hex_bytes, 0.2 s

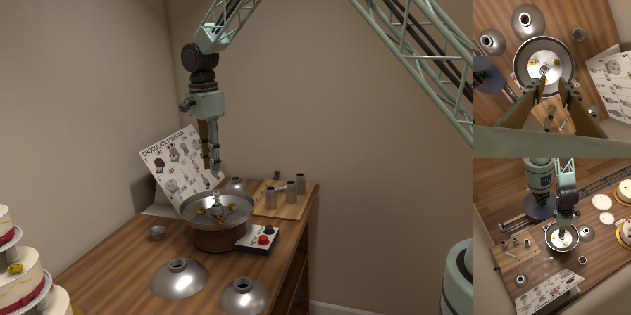R -113 402 1099, 0 100 0, -51 0 86, 38. Camera 665, -2 33 94, 100 7 0

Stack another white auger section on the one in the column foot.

7409D786A7FC803630C52
